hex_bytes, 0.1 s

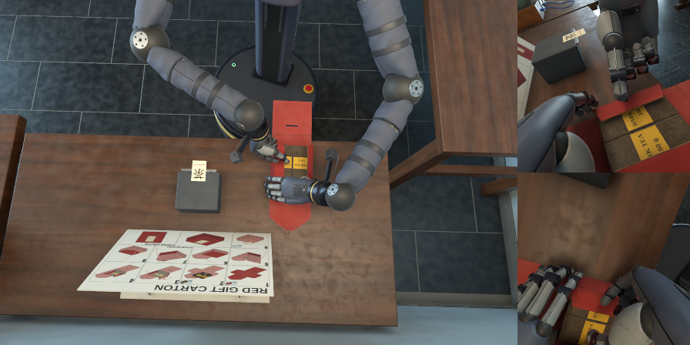R 64 1006 287, 75 57 -33, -53 82 22, 21, tips 15 22 124, 15 73 125, 6 44 74, -10 40 66, -22 39 60. L 101 1051 237, 2 94 34, 100 -2 0, 96, tips 15 25 116, 21 -119 116, 4 -119 118, -12 -119 114, -28 -116 94. Camera 1075, 0 97 24, 100 0 0

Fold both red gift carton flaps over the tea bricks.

78983C76F84C7D2751C258008008008008008008008008008008008008008008008008008008008008000008008057F1800800800800800800800800800800800800
